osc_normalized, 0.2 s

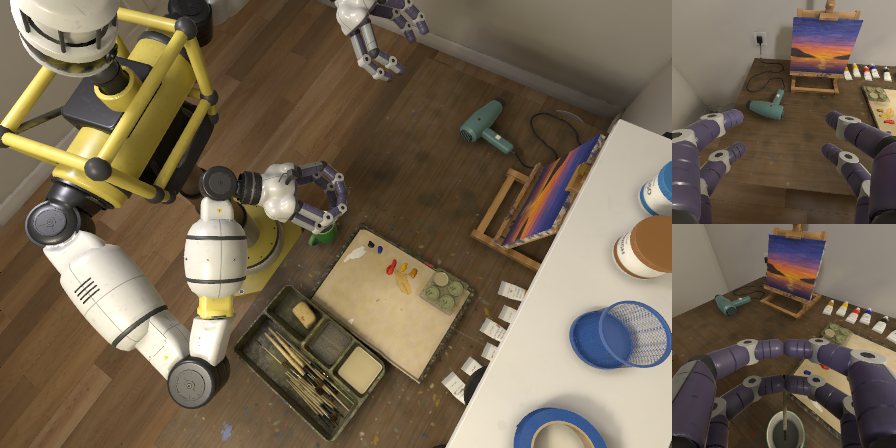R 635 -4 1042, 78 37 -51, 43 -90 0, 0, tips 29 -12 210, 29 11 210, -29 11 210, -29 -11 210. L 658 460 1124, 78 -11 -61, -14 -99 0, 130, tips 29 78 235, 29 -78 235, -29 -78 235, -29 77 234. Camera 891 -404 2075, -22 29 -93, 93 36 -11

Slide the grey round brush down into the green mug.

[0.006, -0.002, -0.167, -0.014, 0.024, -0.001, 1.00, 0.000, 0.000, 0.000, 0.000, 0.000, 0.000, 0.000, 0.000, 0.000, 0.000, 0.000, 0.000, 0.000, 0.000, 0.000, 0.000, 0.000, 0.000, -0.29, 0.000, 0.000, 0.000, 0.000, 0.000, 0.000, 0.000, 0.000, 0.000, 0.000, 0.000, 0.000]
